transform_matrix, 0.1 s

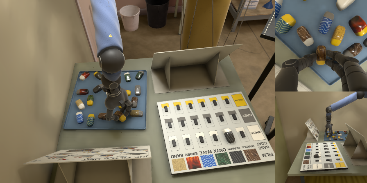R 818 -646 39, -1 0 -100, -66 75 1, 23, tips 0 -23 176, 15 22 178, -15 23 178. Base. Camera 1343 -518 886, -61 -4 -79, 2 100 -6
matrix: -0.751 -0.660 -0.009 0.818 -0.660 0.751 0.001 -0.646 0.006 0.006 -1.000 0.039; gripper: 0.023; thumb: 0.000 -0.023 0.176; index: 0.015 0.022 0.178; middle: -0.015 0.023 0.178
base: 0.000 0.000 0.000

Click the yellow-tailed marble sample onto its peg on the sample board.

matrix: -0.721 -0.692 -0.009 0.818 -0.692 0.721 0.002 -0.639 0.006 0.008 -1.000 0.059; gripper: 0.008; thumb: 0.000 0.003 0.165; index: 0.015 0.002 0.170; middle: -0.015 0.002 0.170
